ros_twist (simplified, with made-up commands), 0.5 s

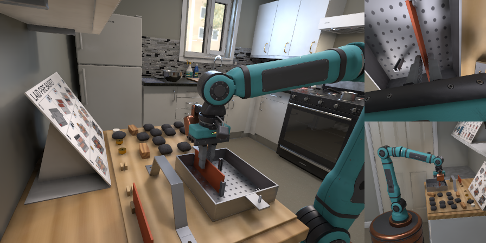R 525 -51 61, 0 0 -100, 98 22 0, 14. Camera 716 420 355, -22 -92 -32, -98 20 7

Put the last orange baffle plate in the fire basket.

twist: {linear: {x: 0.015, y: 0.012, z: 0.116}, angular: {x: 0.00, y: 0.00, z: 0.00}}
gripper: {position: 0.014}
